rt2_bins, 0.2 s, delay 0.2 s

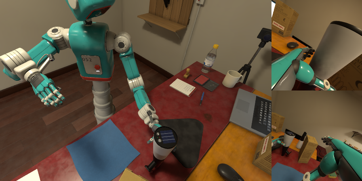R 414 19 343, 0 62 -79, 77 50 40, 63, tips 10 -24 69, 14 87 70, 2 88 71, -8 88 68, -21 83 54. L 454 336 151, 98 -18 -6, -18 -98 1, 63, tips 10 18 75, 14 -78 77, 3 -77 78, -9 -77 76, -18 -75 63. Camera 713 232 666, -73 0 -69, -5 100 4

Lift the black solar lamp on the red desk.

0 128 128 128 128 128 128 0 128 128 128 128 128 128 128 128 128 128 128 128 128 128 128 130 128 128 128 128 128 0 128 126 129 128 129 128 128 129 129 128 128 128 128 128 128
